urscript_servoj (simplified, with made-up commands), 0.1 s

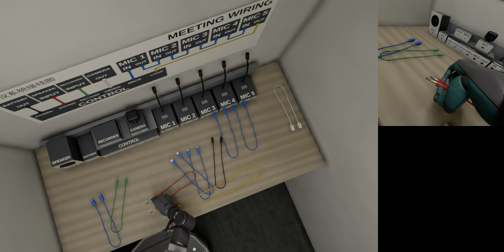R joints 42 68 9 46 -67 -68, 475 -195 51, -7 33 -94, 97 25 1, 0, tips 18 36 104, 19 58 103, 7 32 75, -8 29 71, -16 29 62. Torso joints 699. Base. Camera 546 -397 1404, 17 -7 -98, -42 -91 0
servoj([0.7310, 1.1804, 0.009, 0.7943, -1.1706, -1.1856])
rq_move(255)
set_thumb([0.018, 0.036, 0.104])
set_index([0.019, 0.058, 0.103])
set_middle([0.007, 0.032, 0.075])
set_ring([-0.008, 0.029, 0.071])
set_little([-0.016, 0.029, 0.062])
set_torso([0.699])
set_base([0.000, 0.000, 0.0000])

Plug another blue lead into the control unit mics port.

servoj([0.7388, 1.2771, 0.009, 0.7723, -1.2511, -1.1090])
set_thumb([0.020, 0.056, 0.090])
set_index([0.023, 0.040, 0.090])
set_ring([-0.009, 0.029, 0.068])
set_little([-0.016, 0.030, 0.064])
set_base([0.000, 0.000, -0.0002])
